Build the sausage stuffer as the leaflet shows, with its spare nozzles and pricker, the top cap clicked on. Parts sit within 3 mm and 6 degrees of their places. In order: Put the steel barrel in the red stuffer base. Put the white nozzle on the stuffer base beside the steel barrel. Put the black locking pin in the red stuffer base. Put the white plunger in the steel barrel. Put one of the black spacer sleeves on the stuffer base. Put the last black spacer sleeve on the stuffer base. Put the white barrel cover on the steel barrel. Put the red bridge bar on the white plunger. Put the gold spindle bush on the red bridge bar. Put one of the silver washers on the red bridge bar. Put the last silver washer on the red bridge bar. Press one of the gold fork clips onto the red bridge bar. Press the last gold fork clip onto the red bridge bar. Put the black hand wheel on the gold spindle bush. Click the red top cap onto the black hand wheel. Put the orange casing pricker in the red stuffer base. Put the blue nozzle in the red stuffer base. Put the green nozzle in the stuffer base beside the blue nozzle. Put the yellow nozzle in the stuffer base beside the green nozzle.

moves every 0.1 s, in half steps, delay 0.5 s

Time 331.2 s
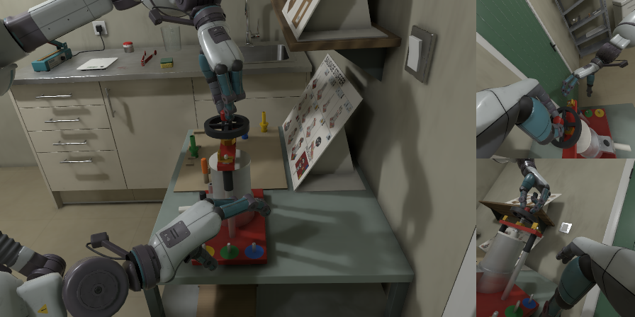C530 R490611370555567549564428526119t521486652i530630654m506630654e347580278 L488569419505600498453504588006t523461653i524425655m509444579e412515537

Lt501492498i501508498
L500504500t501500500i500501500
Lt500501500i500499500
L500502500
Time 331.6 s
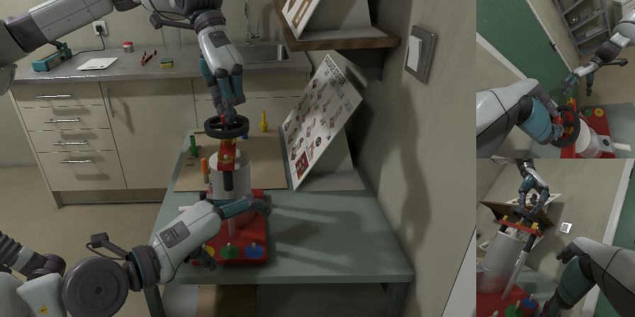C530 R490611370555567549564428526119t521486652i530630654m506630654e347579279 L488570419505600498453504588006t523461653i524424655m509444579e412515538

L501496502502500506500t500501500i500500499
L501488502503500510500t500501500i500499500
L500480500t501504500i500497500
L499476496
L499482498502500499500t500502500i500497500m500501502
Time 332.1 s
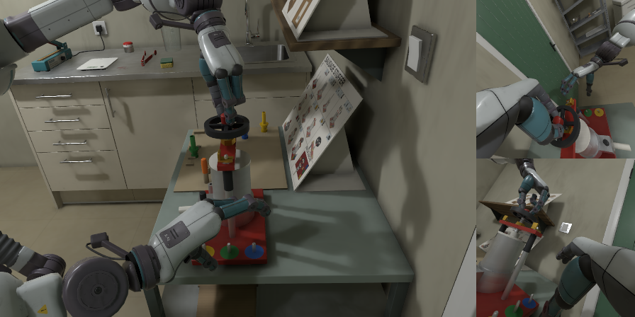C530 R490611370555567549564428526119t521486652i530630654m506630654e347579279 L488570419505600498453504588009t523462653i524423655m509444579e412515538

Lt498500500i499498500m500501507
L500500500
Lm500500507
Li500503500m500500509
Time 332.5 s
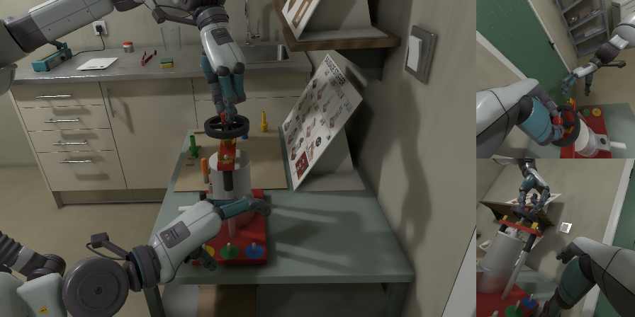C530 R490611370555567549564428526119t521486652i530630654m506630654e347579279 L488568419501600500452501588012t524465653i524420655m509444579e413514536

Lt499496501i500506500
L500500500499500502500i500506500
Lt500496500i501506500m500500501
Lt500494500i501506500
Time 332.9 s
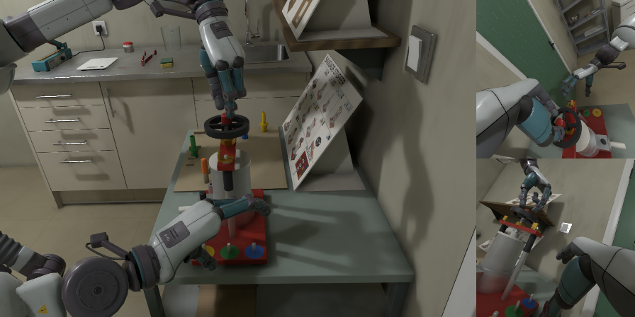C530 R490611370555567549564428526119t521486652i530630654m506630654e347579279 L488566419501600500452500588014t522466653i523418655m509445585e413514535

L500502500t500494500i501505500
L500506500t500495500
L501514502t500497499i500504499
L502522501t501494498i501508498m500500498
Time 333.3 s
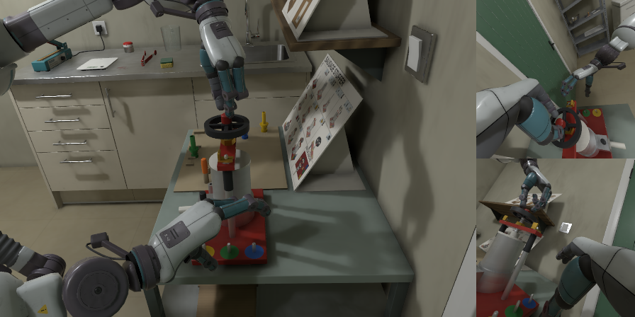C530 R490611370555567549564428526119t521486652i530630654m506630654e347579279 L487566419500600500452500588008t521462654i523423655m509445593e413514535

L502526501t500498500i500501500m500501500e502504499
L503532503t500497499i500502499
L503532503t500494498i501505498m500500498
L505530503m500500496
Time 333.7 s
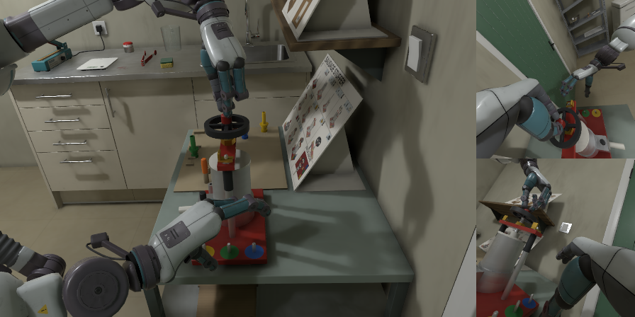C530 R490611370555567549564428526119t521486652i530630654m506630654e347579279 L488567419500600500452500588000t522457654i525429655m509445593e413515535

L505522503
L501512502502500501500m500500496
L501500502m500500498
L499492502
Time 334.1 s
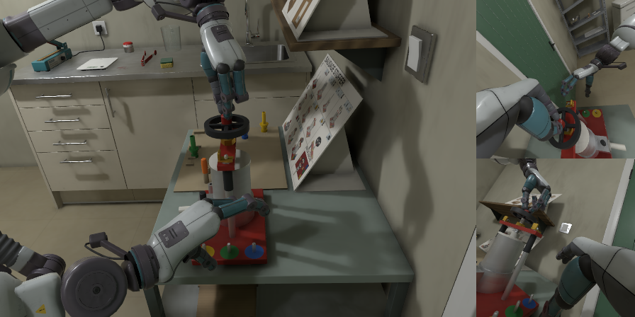C530 R489610370556567549564428526119t521486652i530630654m506630654e347579279 L488567418501600499452501588000t521456653i524430655m509446593e413515535

L498492501
hold
hold
Li500502500
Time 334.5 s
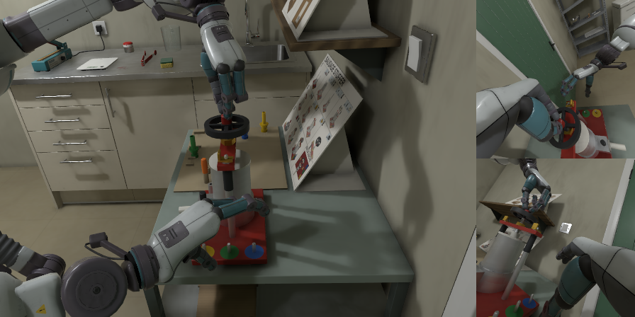C530 R490611370555567549564428526119t521486652i530630654m506630654e347580279 L488567418500600499452501588000t521456653i524430654m509446588e413515535

Lt500506502i499492502m500500506
L501500502t500510501i498489501
L501500504t500513502i498486501
L501502502t500511501i499489500
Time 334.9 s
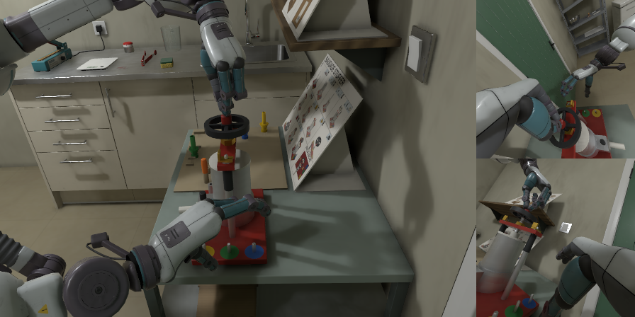C530 R490611370555567549564428527119t521486652i530630654m506630654e347579279 L487566419500600500452500588000t522452652i525434654m509446587e413514535

L500504500t500507500i499493500
L500506500
L500506500
L500510500
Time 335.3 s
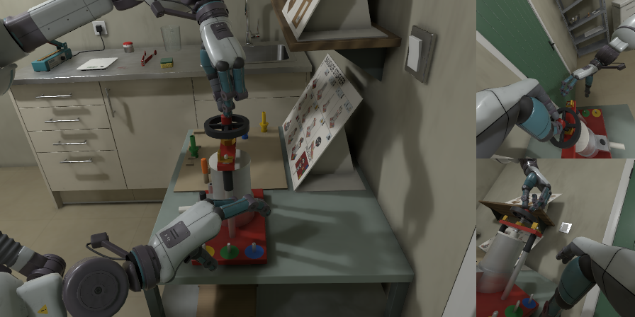C530 R490611370555567549564428526119t521486652i530630654m506630654e347579279 L487566419500600500452500588005t521460653i524424655m509446593e413514536

L500512500
L500514500
L500510500
L500506500e498496501
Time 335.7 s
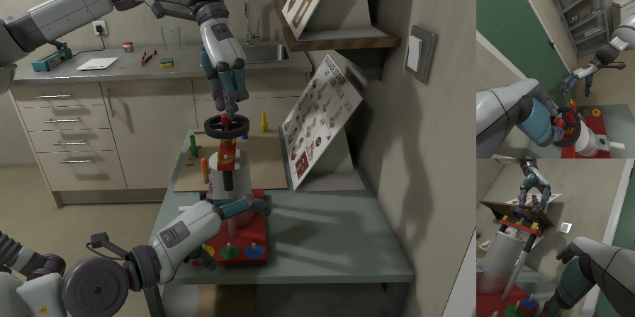C530 R490611370555567549564428526119t521486652i530630654m506630654e347579279 L487567419500600500452500588015t521467653i523417655m509446593e413515536

hold
hold
hold
hold
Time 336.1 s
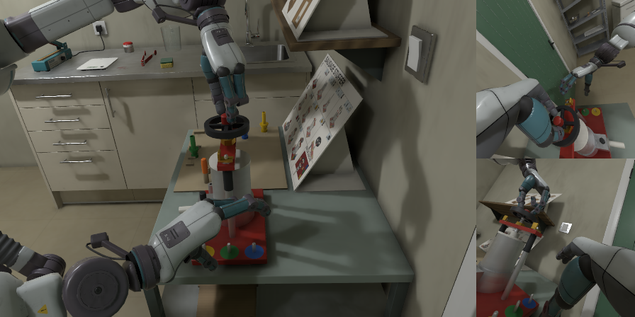C530 R490611370555567549564428526119t521486652i530630654m506630654e347579279 L487569419500600500452500588015t521467653i523417655m509446593e413516536

Lt500496500i500503500
Lt500495500i501507500
Lt500495500i501505500
Lt500496500i501505500
Lt500497500i500499500
Lt500497500
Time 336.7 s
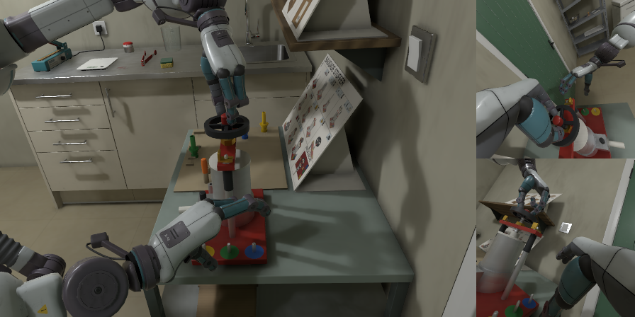C530 R490611370555567549564428526119t521486652i530630654m506630654e347579279 L487570419500600500452500588014t521466653i523417655m509446593e413515536

L500502500t500496499i501508498m500500499
Lt501490497i502516496m500501496
Lt501484494i503521493
L500500500i503519494m500500496
Lt502482495m500500496
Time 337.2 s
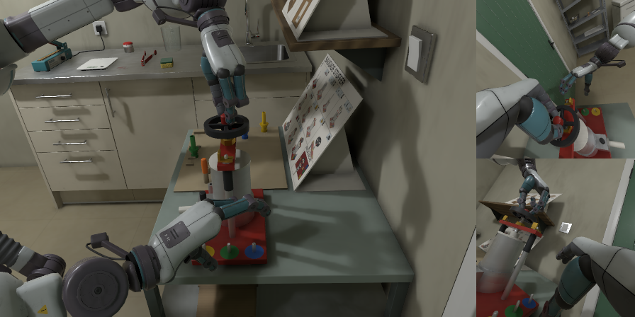C530 R490611370555567549564428526119t521486652i530630654m506630654e347579279 L488570419500600500452500588007t522461653i523420655m509446593e413515536

Lm500500496
L500496500m500500496
L500492500t502483495m500500496
L500488500
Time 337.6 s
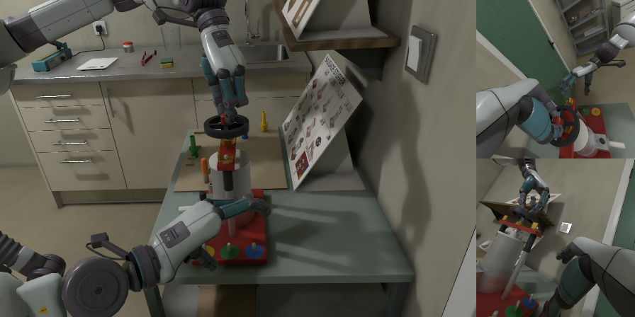C530 R490611370555567549564428526119t521486652i530630654m506630654e347579279 L488570419500600500452500588005t521460652i524424655m509446589e413515536

Li503519494m500500496
hold
L498496501
Lm500499498
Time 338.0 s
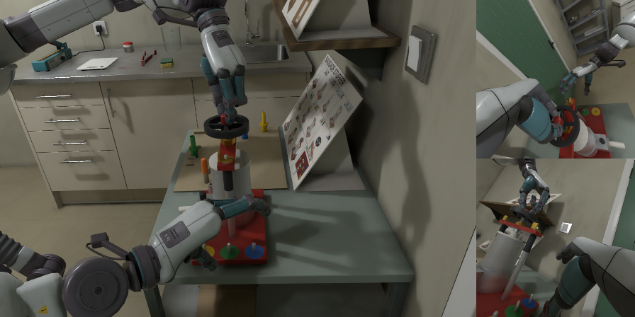C530 R490611370555567549564428526119t521486652i530630654m506630654e347579279 L488570419500600500452500588005t521460653i524424655m509446584e413515536

hold
hold
L500498500
L501500498
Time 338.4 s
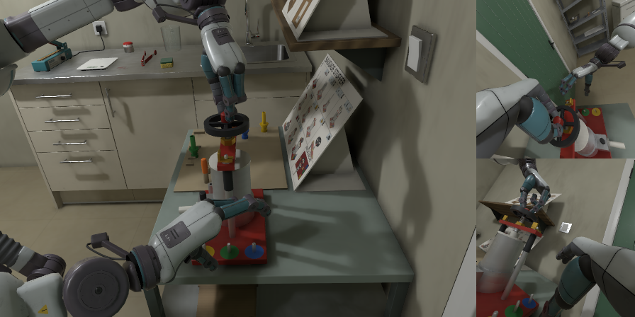C530 R490611370555567549564428526119t521486652i530630654m506630654e347579279 L488569419500600500452500588005t521460653i524424655m509445579e413515536

L501502498
L499504498
L500502500
hold
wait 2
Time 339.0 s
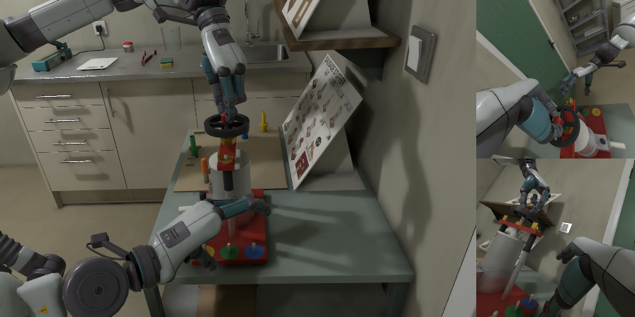C530 R490611370555567549564428526119t521486652i530630654m506630654e347579279 L488569419500600500452500588005t521460653i524424655m509445579e413515535

L500500500t501491497i501509497
Lt501500500i500501500
Lt500501500i500499500
hold
L500498500t500500499i500499500
L500494500i500499500
L500476500t500504500i499495500m500500501
L499460502t500509500i499492499m500502504e493480498
L491458513499500498500t500511501i499490500m500501509
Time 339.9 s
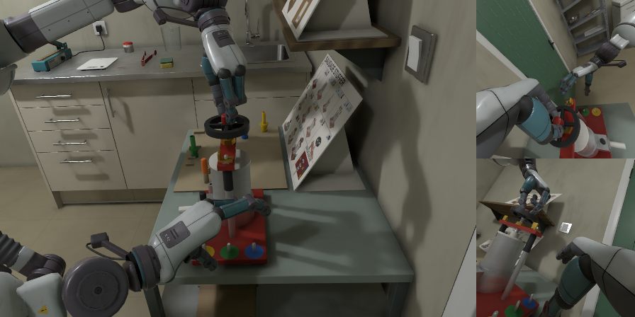C530 R490611370555567549564428526119t521486652i530630654m506630654e347579279 L488570419500600500452500588008t521462653i523422655m509445579e413516535

L480472531501502496500i499492500m500499509
L463484557500504494500m500500508
L451496579502504491500m500500506e455494587
L445518588502504491500m499500503e449502595
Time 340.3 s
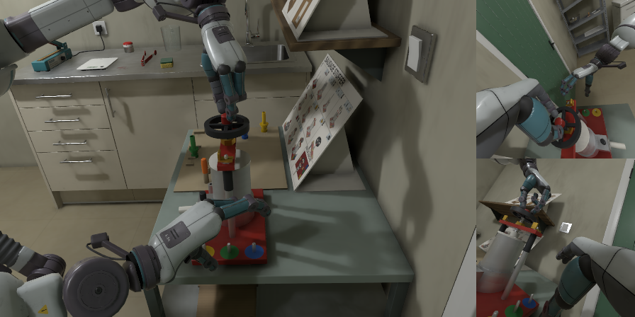C530 R490611370555567549564428526119t521486652i530630654m506630654e347580279 L488565419500600500452500588014t521466653i523418655m509446580e413514535

L447542583502504491500m499499502e451512588
L456570570503506491500
L463588559505506490500m500500501
L469600549507504489500e472536554
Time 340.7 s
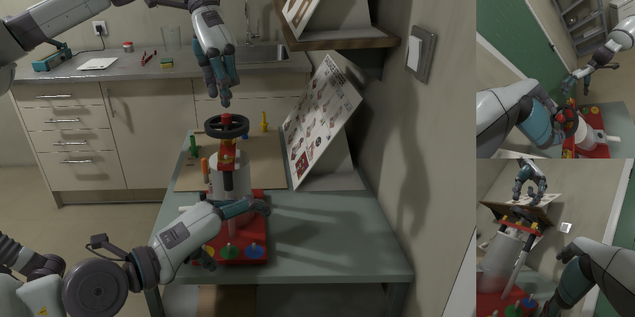C530 R490611370555567549564428526119t521486652i530630654m506630654e347579278 L481561429505600500454502589025t521474654i522410655m509446591e407512547

L472604546507504488500e474530545
L475604543507504488500e479528535
L477606540508502491500
L480602537508500493500
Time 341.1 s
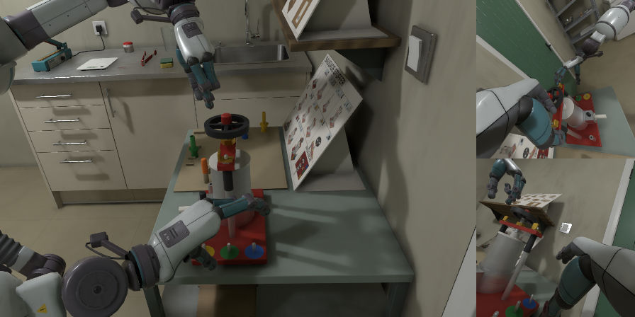C530 R490611370555567549564428526119t521486652i530630654m506630654e347579278 L472574444513599502458504590026t521474654i522410655m508446593e398517563

L481600535507500494500e492540521
L489580526505500496500e496530514
L496558514e503524503
L501528504e504510499
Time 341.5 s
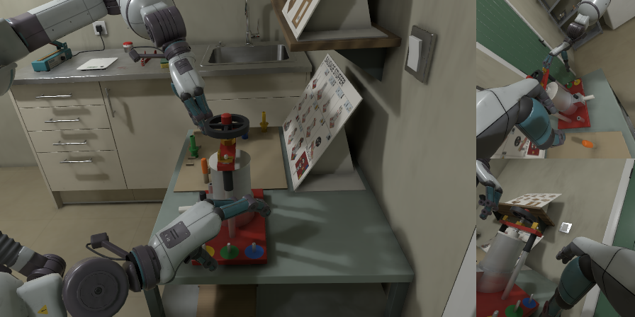C530 R490611370555567549564428526119t521486652i530630654m506630654e347579278 L467595453521598506460503591026t521474654i522410655m508446593e393523572

L500510500
hold
hold
L500500500
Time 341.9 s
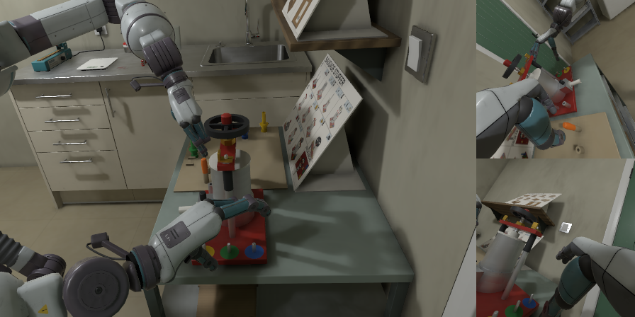C530 R490611370555567549564428527119t521486652i530630654m506630654e347579279 L465612459524597510460501591026t521474654i522410655m508446593e392530575

hold
hold
hold
L504526499t500495500i500505500
